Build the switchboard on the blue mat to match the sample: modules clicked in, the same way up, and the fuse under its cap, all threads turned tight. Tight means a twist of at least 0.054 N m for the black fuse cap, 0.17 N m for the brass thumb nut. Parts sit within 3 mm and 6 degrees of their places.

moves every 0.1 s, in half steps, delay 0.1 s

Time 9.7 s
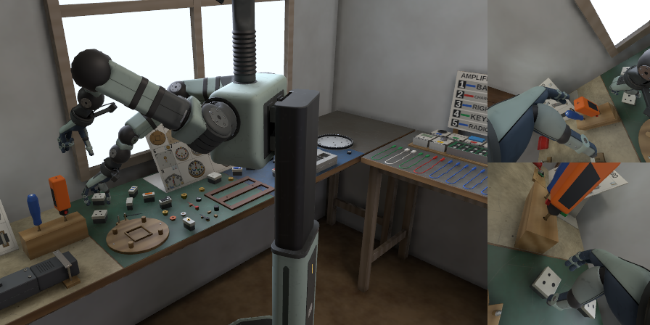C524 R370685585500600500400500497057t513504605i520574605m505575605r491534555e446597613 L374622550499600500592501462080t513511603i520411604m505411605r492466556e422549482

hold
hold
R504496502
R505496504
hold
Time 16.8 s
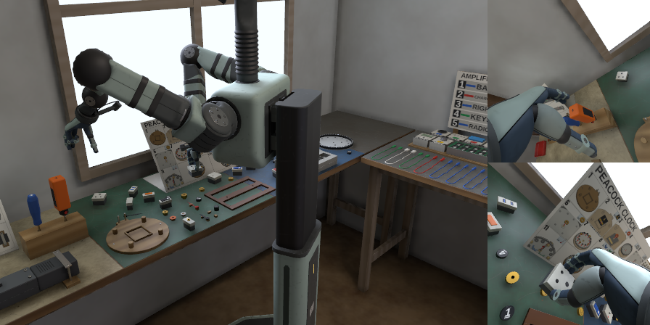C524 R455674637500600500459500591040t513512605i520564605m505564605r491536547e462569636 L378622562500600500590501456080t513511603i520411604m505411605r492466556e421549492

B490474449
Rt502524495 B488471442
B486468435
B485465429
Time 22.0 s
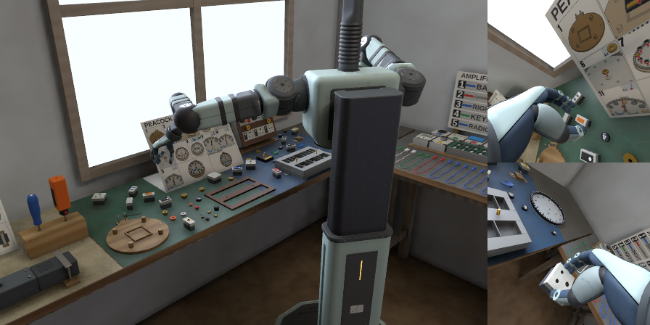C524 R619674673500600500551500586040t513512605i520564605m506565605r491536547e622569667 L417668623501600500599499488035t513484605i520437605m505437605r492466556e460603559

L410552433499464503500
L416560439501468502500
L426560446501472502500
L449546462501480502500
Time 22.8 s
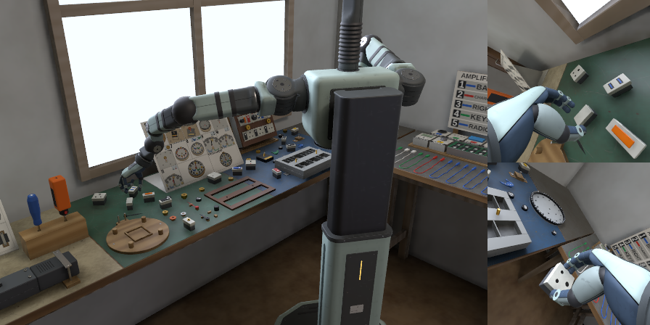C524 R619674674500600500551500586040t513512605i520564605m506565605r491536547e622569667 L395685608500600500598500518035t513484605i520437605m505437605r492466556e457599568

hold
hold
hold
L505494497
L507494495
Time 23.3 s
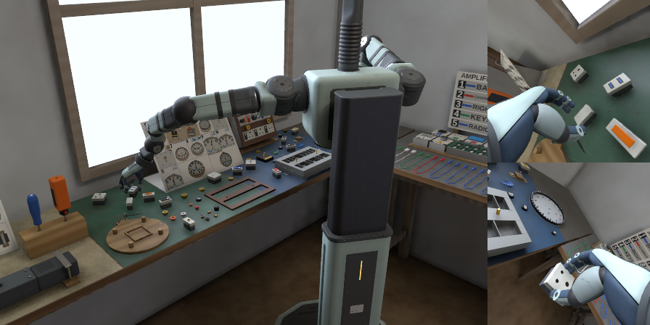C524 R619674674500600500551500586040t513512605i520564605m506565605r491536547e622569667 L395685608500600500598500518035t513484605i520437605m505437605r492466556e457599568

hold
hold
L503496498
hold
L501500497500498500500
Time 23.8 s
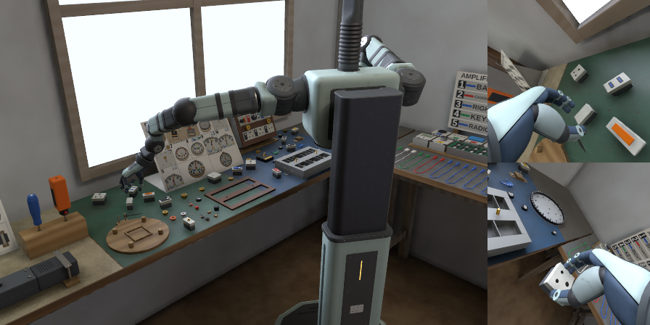C524 R619674674500600500551500586040t513512605i520564605m506565605r491536547e622569667 L395684607500600500598500518035t513484605i520437605m505437605r492466556e457599567

L495506496
Rt501523495i500488498m499489497 L487514495
L480520492
L480524492503498501500
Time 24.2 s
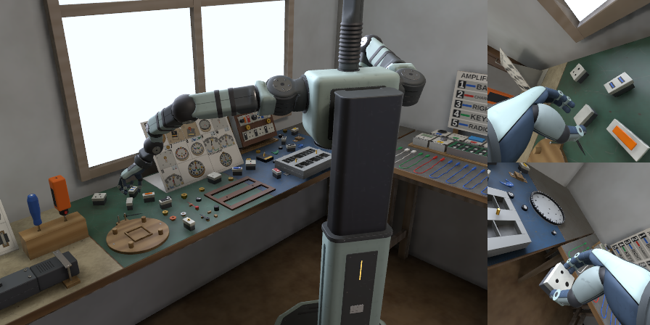C524 R619674673500600500551500586040t513512605i520564605m505565605r491536547e622569667 L393687607500600500598500519035t513484605i520437605m505437605r492466556e456595575

L489526495
L501526497500500500500
L503522498
L503514498
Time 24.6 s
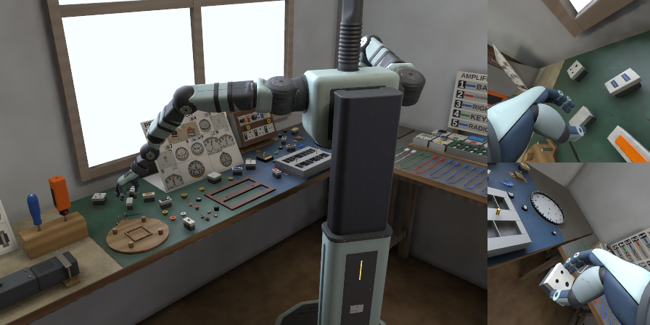C524 R619674674500600500551500586040t513512605i521564605m505565605r491536547e622569667 L390693606500600500598500519035t513484605i520437605m505437605r492466556e456595585

Rt501522495i499489498m499490497 L503504498
hold
hold
Lt500496500i500503500m500503500
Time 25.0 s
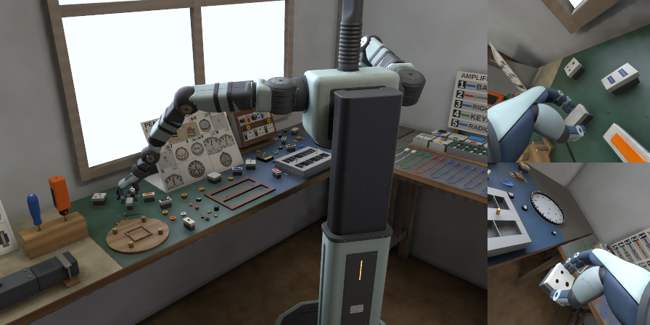C524 R619674674500600500551500586040t513512604i521564605m504565605r491536547e622569667 L390695606500600500598500519034t513484605i520437605m505437605r492466556e456595586

Lt500493500i500506500m500507500
Lt500490500i500509500m500510500
Lt500495500i500505500m500505500
Lt500496500i500505500m500505500
Lt500496499i500502500m500503499
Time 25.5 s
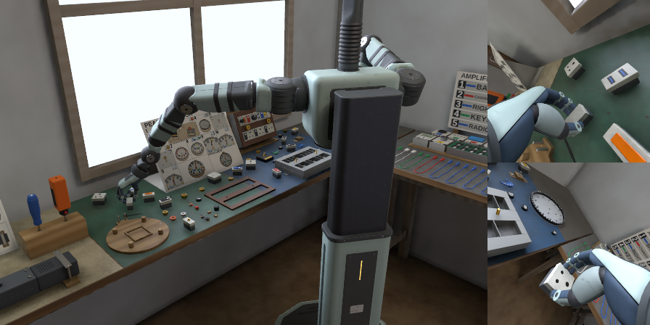C524 R619674674500600500551500586040t513512604i521564605m504565605r491536547e622569667 L390695606500600500598500519020t513477605i520444605m505445606r492466556e456595586

Lt501482494i499508497m500509496r500500498
Lt503470487i498513495m499514493
L502490499t504467484i498516494m499516492r500500497
L502474499i498517494m499517492
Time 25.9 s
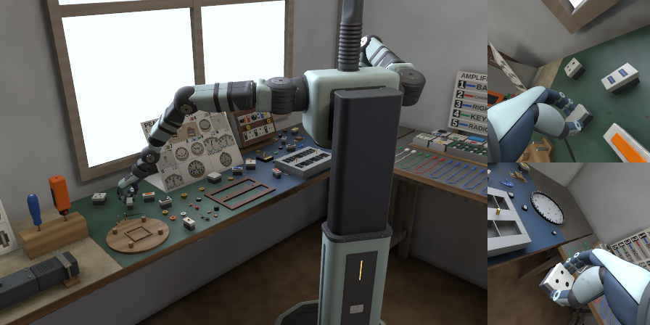C524 R619674674500600500551500586040t513512604i521564605m504565605r491536547e622569667 L390694606500600500598500519016t513475604i519446605m505446605r492466553e456595586

L501456497r500500498
L502440496r500500498
L505430497r500500498e506538403
Rt502522496i498489498 L509432499t503470486r500500498e513550416
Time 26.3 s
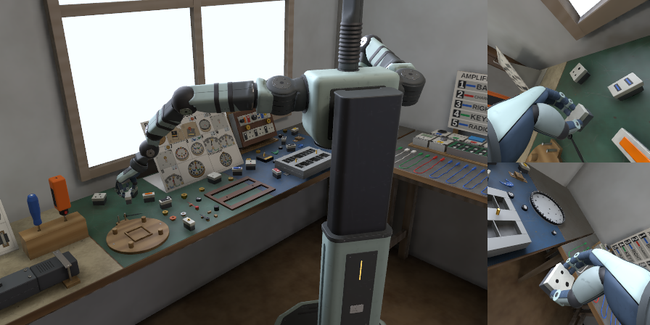C524 R619674674500600500551500586040t513512604i521564605m504565605r491536547e622569667 L390686606500600500598500519016t513474604i520446605m505446605r492466551e457597571

L504438492e510528454
L503454498t503472487i498516494m499516493r500499498e505510482
Rt502523495i499488498m500490497 L503474498t502473488i498515495m499515493
Rt502525494m501489497 Lm500515493r500499498
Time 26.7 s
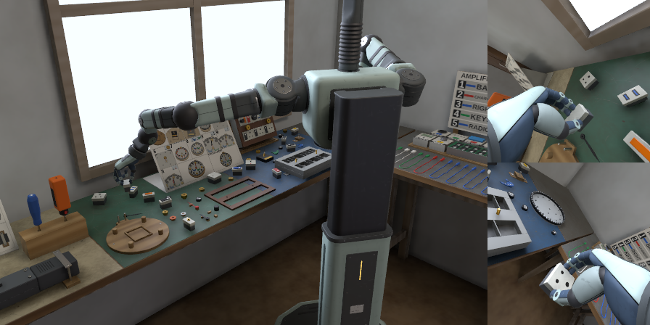C524 R619674673500600500551500586040t513512605i520564605m504564605r491536547e623569667 L390675606500600500598500519016t513475604i520446605m504446605r492465549e458602564

Li498514495
Rt502526494i499487497m500488497
Lt502474489m499514494r500499499
Rt502525495 L504496499m499514494
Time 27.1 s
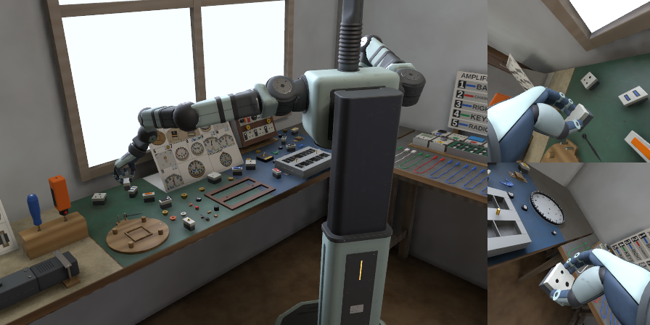C524 R619674674500600500551500586040t513512604i520564605m505565605r491536547e622569667 L390674606500600500598500519016t513475604i520446605m505446605r492465547e458602564

Rt502524495i499488498m500489497 L513484505500502500500t502475490
L526468513500508500500
Rt502522495i499489498m500490497 L546444524500516500500
Rt502522496 L564424533500524500500
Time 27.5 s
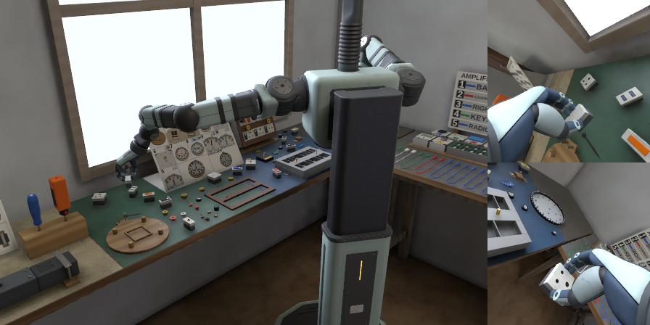C524 R619674674500600500551500586040t513512605i520564605m505564605r491536547e623569667 L394670608500600500599500515016t513475604i519446605m505446605r492464547e459603560

Rt502521496 L581426544500532500500
Rt501523495 L595442553500538500500t502473488e501486484
L608468562500542500500e498468494
Rt501524495i499488498m499489497 L619488566499544498500e494462502
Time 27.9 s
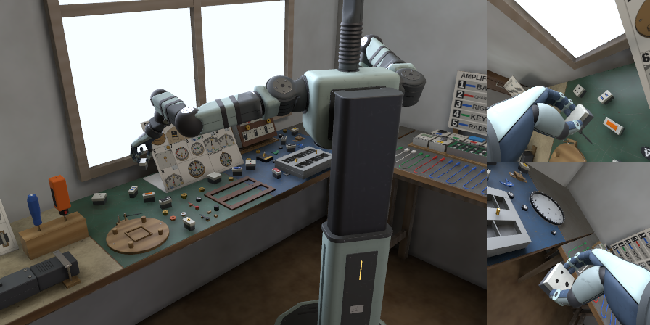C524 R619674673500600500551500586040t513512605i520564605m505564605r491536547e623569667 L411656618499600500600501490016t513475604i519446605m505446605r492464547e460601556

Rt502525494 L623498568501546497500t503472488i498515495m500515493e495472513
L624500570501548497500t503471487
L623500568501548497500
L621498570501548497500t503472488
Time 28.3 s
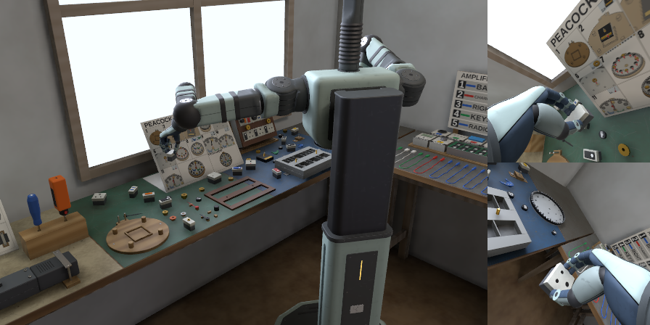C524 R619674674500600500551500586040t513512604i520564605m505564605r491536547e622569667 L436656633499600500591501458016t513475604i519446605m506446605r492464547e459597560

L620498568501546497500i499514495
Rt501523495m500489497 L621498567502546499500t502473489
L621500567500546500500
L621498567500548500500t502475490i497512496m498514494
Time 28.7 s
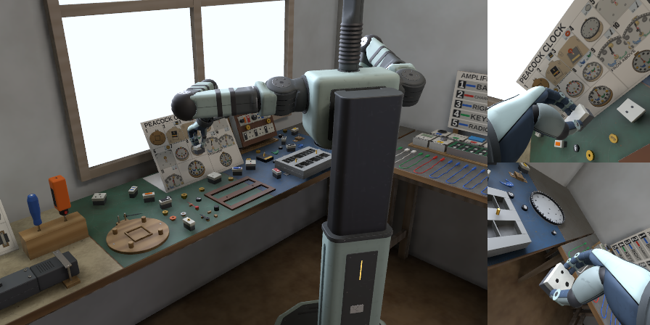C524 R619674674500600500551500586040t513512604i520565605m505565605r491536547e622569667 L461656648500600501571501429016t513475604i521447605m507446605r492464547e456592574

L620498568499548498500t503475490m498513494
Rt500522496i499488498m500490498 L619498566501546497500t503476490i498511496
L619498566502546499500i499512496
L619498566502546499500t503475490
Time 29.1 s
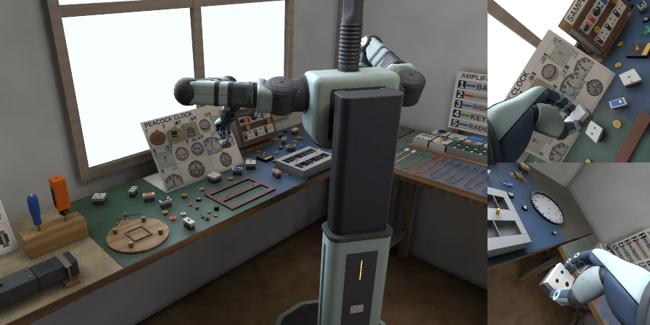C524 R619674674500600500551500586040t513512605i520564605m505565605r491536547e622569667 L486656663500600500543500410016t512475604i520446605m506446605r492464547e458586595

L620498568500546500500t503473489i498513495m499514493
L620496568500546500500
L620496568502548499500
L619498566502548499500t504472488
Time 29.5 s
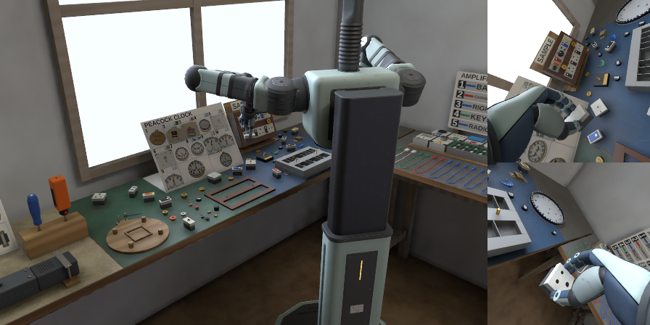C524 R619674674500600500551500586040t512512605i520564605m505565606r491536547e622569667 L511656678500600500510500400016t512476604i520447605m506447605r492464547e466582617

L619496566502546499500e557506582
Rt503522496i499489498m500490497 L619496566502546499500t504471487i498514495m498515493
L619498566502546499500
L618498569502546499500
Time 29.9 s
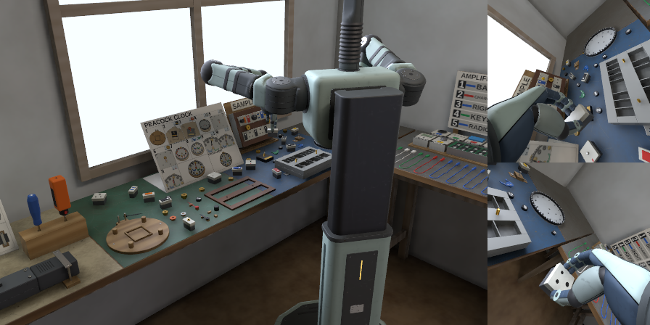C524 R619674674500600500551500586040t512512605i520564605m505565605r491536547e622569667 L536656693500600500475500403016t513475604i519446605m505447605r492464547e480582634

L617500567502546499500t504470487
Rt502523495 L615504564503546501500e594516562
L606524558503542501500e595530553
L594548552502538499500e597542545
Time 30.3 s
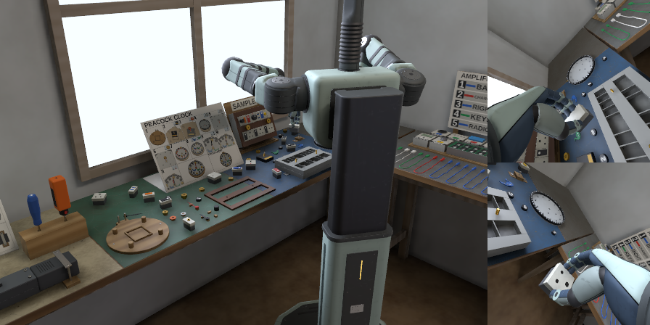C524 R619674674500600500551500586040t513512605i520564605m505564605r491536547e622569667 L561657708500600500444500417016t513475604i519446605m505447605r492464547e500585647

Rt501525495i499488498m499489497 L578572546502532499500t503471487e595560536
L564586536502526499500
L546576524502518499500t503472488m500514494
L527550515503510501500
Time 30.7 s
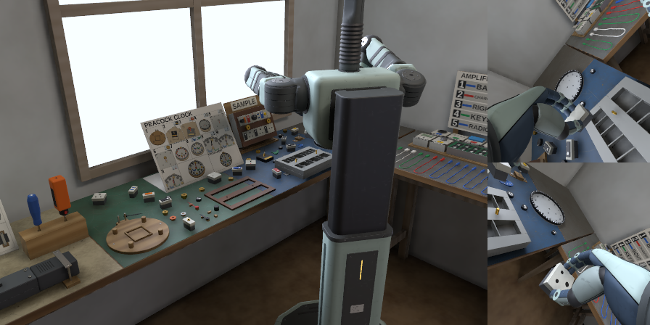C524 R619674674500600500551500586040t513512605i520564605m505564605r491536547e622569667 L577673717501600500427500432016t513475604i519446605m505447605r492464547e518597653

Rt502523495m500489497 L512524506501504502500
hold
L498500497
L497500495502500499500t502473489i499514495
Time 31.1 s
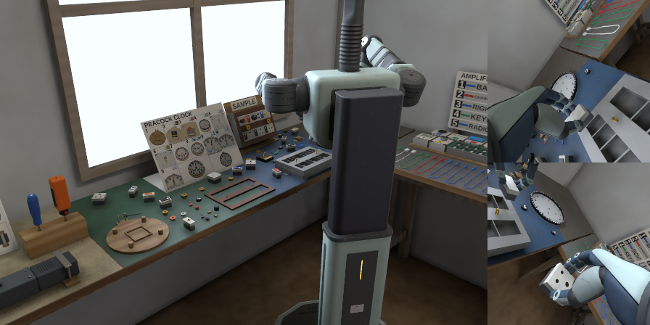C524 R619674674500600500551500586040t513512605i520564605m505564605r491536547e622569667 L580678719500600500425500434016t513475604i519446605m505447605r492464547e522599653

L498500497
hold
Lt502474490i498513496m499513494
L499500496t502475490i498512496
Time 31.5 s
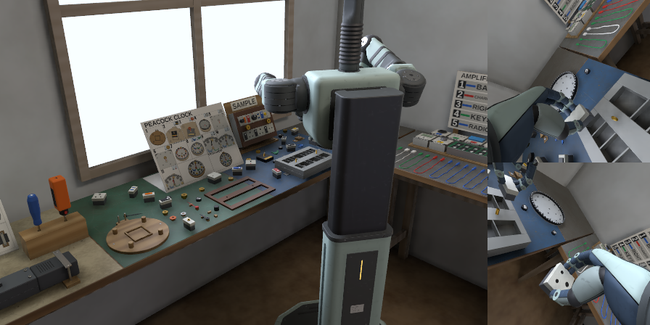C524 R619674674500600500551500586040t513512605i520564605m505564605r491536547e622569667 L580678719500600501425501434016t513476604i521446605m505447605r492464547e522599653

L498504494
L496510491
L496512491
L497516492499500498500
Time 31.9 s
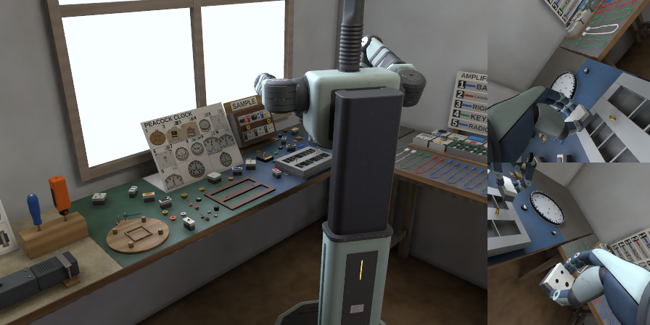C524 R619674674500600500551500586040t513512605i520564605m505564605r491536547e622569667 L579680718500600501425501434016t513476604i520446605m505446605r492464547e521601653

L499518496
L501516497
L501512497
L499506496
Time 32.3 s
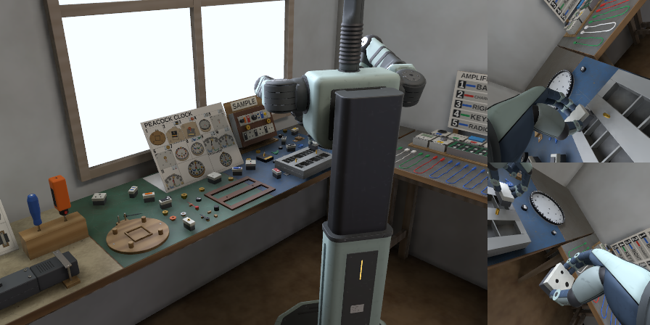C524 R619674674500600500551500586040t513512605i520564605m505564605r491536547e622569667 L579683718501600500425501434016t513476604i520446605m505446605r492464547e522603653

L499502496
Rt500523495m500490497
hold
hold
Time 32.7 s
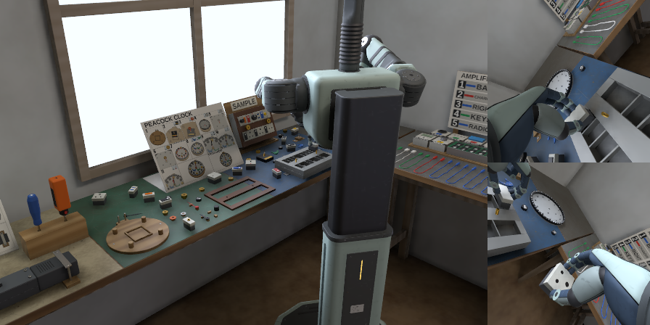C524 R619674674500600500551500586040t513512605i520564605m505565605r491536547e622569667 L579684718501600500425501434016t513476604i520446605m505446605r492464547e522603653

hold
L498498497
L495498496
hold
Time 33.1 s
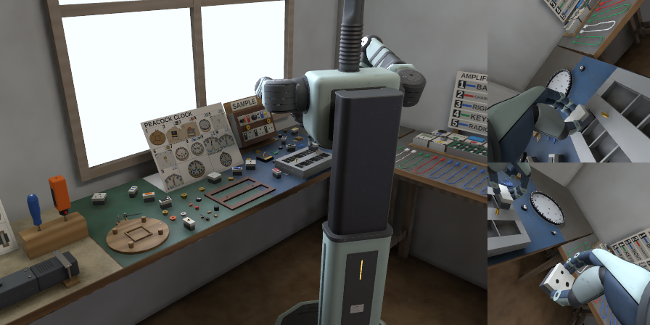C524 R619674674500600500551500586040t512512605i520564605m505565605r491536547e622569667 L579684718501600500425501434016t513476604i520446605m505446605r492464547e522603653

hold
Rt503523495m500489497
hold
hold
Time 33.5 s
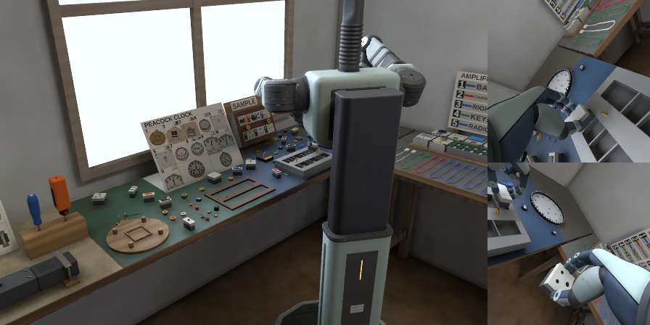C524 R619674674500600500551500586040t512512605i520564605m505565605r491536547e622569667 L579684718501600500425501434016t513476604i520446605m505446605r492464547e521603653

L501498497502498499500
L502498496
L502500496503498498500
Lt503476490
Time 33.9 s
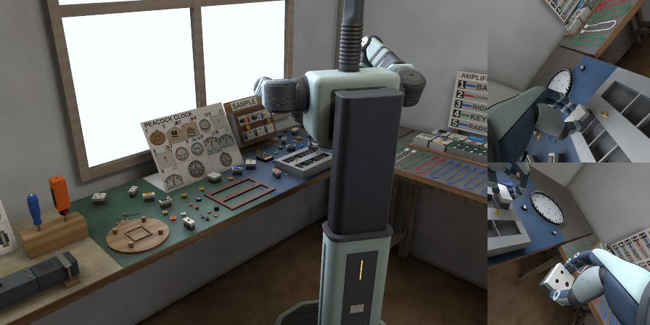C524 R619674674500600500551500586040t513512605i520564605m505565605r491536547e622569667 L579684718502600501425502434016t513476604i520446605m505446605r492464547e521604653

L501498497
hold
Lt503474490i497513495
Lt503473489i497514495
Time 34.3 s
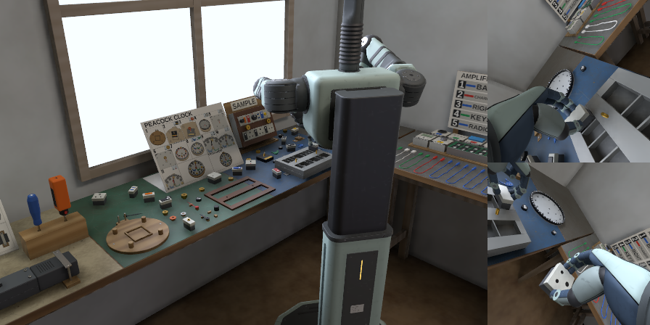C524 R619674674500600500551500586040t513512605i520564605m505565605r491536547e622569667 L579684718502600502425503433016t513476604i520446605m505447605r492464547e521604653

L499500498
L499504498t504472488i499515494m500514493
L501512497499500503500t504471488
L501520497
